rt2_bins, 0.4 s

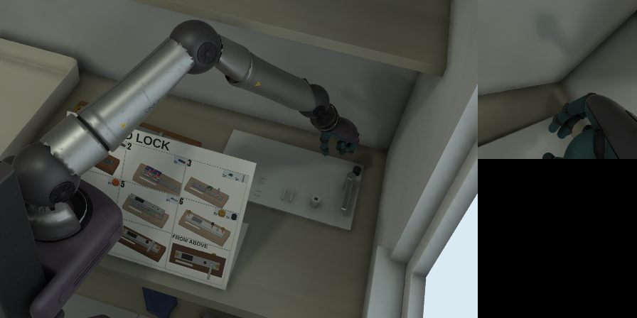R 678 -363 873, 0 1 -100, 75 -67 -1, 26, tips 15 26 124, 23 68 126, 6 68 125, -10 40 66, -21 40 59. Base. Camera -408 -542 1938, 63 26 -73, 46 -88 9

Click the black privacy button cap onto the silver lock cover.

0 138 91 119 128 128 89 184 128 128 128 128 128 128 128 128 128 128 128 128 128 128 128 128 128 128
